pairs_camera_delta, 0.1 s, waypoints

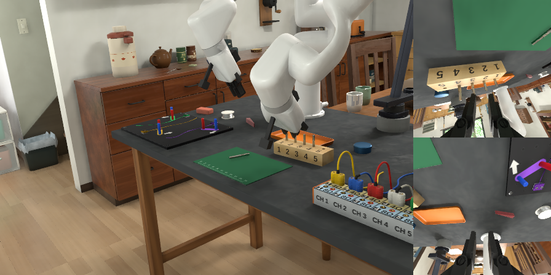R 100 -162 1417, 47 76 45, -45 -23 86, 20. L 228 -26 1165, 36 43 83, -77 -36 52, 20. Camera 454, -8 -95 -31

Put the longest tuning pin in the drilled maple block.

R: position x=+0 y=+0 z=+1 | L: position x=-25 y=-1 z=+10 rotation rx=-7.6 ry=-2.1 rz=+12.1
